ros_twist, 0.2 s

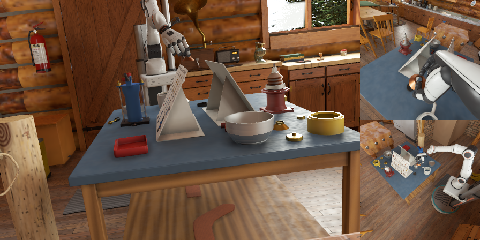R 692 74 1013, -1 40 -92, 100 3 0, 11, tips 25 43 155, 25 88 157, 9 63 95, -14 59 85, -30 57 77. Base. Camera 2464 -448 1097, -94 23 -23, 26 96 -11

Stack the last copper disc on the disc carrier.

twist: {linear: {x: -0.001, y: 0.002, z: 0.000}, angular: {x: 0.00, y: 0.00, z: 0.00}}
gripper: {position: 0.000}
thumb: {thumb_x: 0.000, thumb_y: 0.000, thumb_z: 0.000}
index: {index_x: 0.000, index_y: 0.000, index_z: 0.000}
middle: {middle_x: 0.000, middle_y: 0.000, middle_z: 0.000}
ring: {ring_x: 0.000, ring_y: 0.000, ring_z: 0.000}
little: {little_x: 0.000, little_y: 0.000, little_z: 0.000}
cmd_vel: {linear: {x: 0.008, y: 0.248}, angular: {z: -0.24}}
